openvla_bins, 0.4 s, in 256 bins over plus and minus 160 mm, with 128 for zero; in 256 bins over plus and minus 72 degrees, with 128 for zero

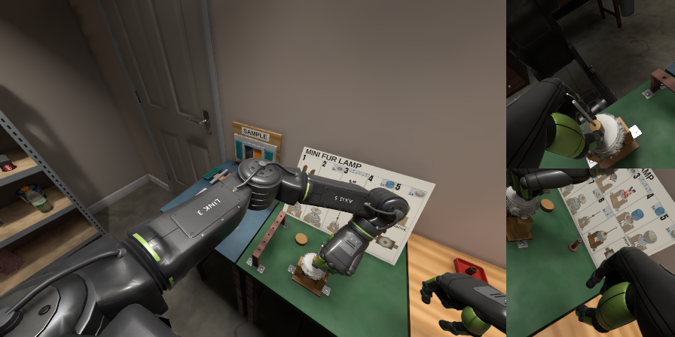R 378 294 367, 0 80 60, -8 -60 80, 15, tips 15 26 124, 15 68 125, 7 44 74, -10 40 66, -22 39 59. L 179 250 487, -19 66 73, 67 -45 59, 4, tips 15 -34 124, 15 -61 125, 7 -45 63, -10 -42 56, -22 -42 51. Base. Camera 632, 0 -80 -61

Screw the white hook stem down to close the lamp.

128 128 128 128 128 128 38 128 128 128 128 128 128 128 128 128 128 128 128 128 128 128 128 128 127 129 178 167 0 128 128 128 128 128 128 128 128 128 128 128 128 128 128 128 128 128 128
